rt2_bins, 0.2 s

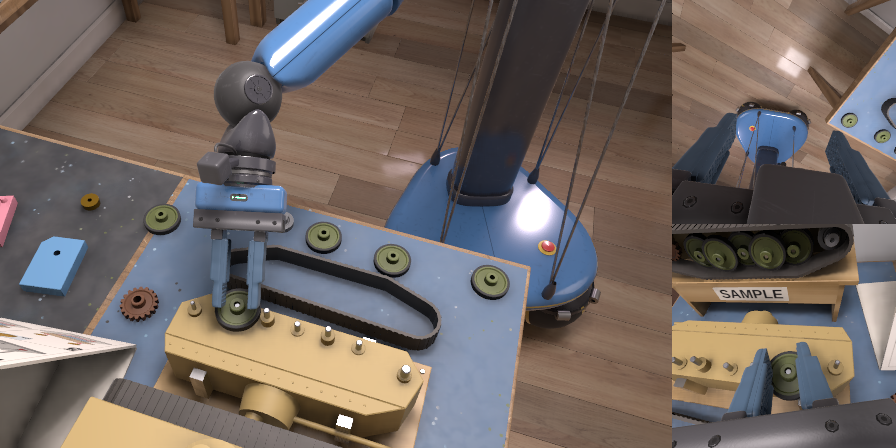R 614 -561 117, 81 -6 -59, -7 -100 0, 27. L 638 0 325, 0 0 -100, 0 -100 0, 94. Base. Camera 950 -485 684, -61 5 -79, 4 100 4

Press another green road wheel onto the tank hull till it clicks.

0 125 138 140 128 128 131 182 128 128 128 128 128 128 0 128 128 128
